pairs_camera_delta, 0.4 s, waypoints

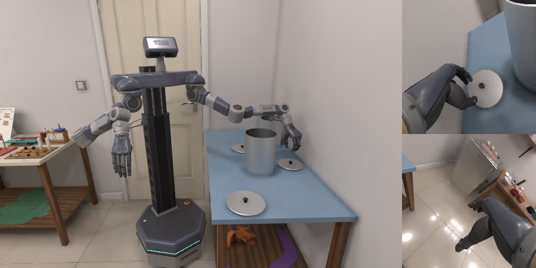R -314 145 929, 3 94 33, 25 31 -92, 96, tips 15 -12 123, 21 106 124, 4 106 125, -13 107 122, -28 104 102. L 535 82 1277, 2 94 33, -40 -30 87, 40, tips 15 -19 124, 23 -74 125, 6 -74 125, -10 -40 66, -21 -39 60. Base. Camera 1378, -3 -94 -33

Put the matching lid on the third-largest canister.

R: position x=+0 y=+0 z=+0 rotation rx=+0.0 ry=+0.0 rz=+0.0 thumb thumb_x=+0 thumb_y=+0 thumb_z=+0 | L: position x=+2 y=+61 z=-6 rotation rx=+0.0 ry=+5.8 rz=+2.0 grip=-1 thumb thumb_x=+0 thumb_y=+0 thumb_z=+0 index index_x=+0 index_y=+0 index_z=+0 middle middle_x=+0 middle_y=-1 middle_z=+0 ring ring_x=+0 ring_y=+0 ring_z=+0 little little_x=+0 little_y=+0 little_z=-1 | base forward=+0 left=+0 turn_left=+0.0
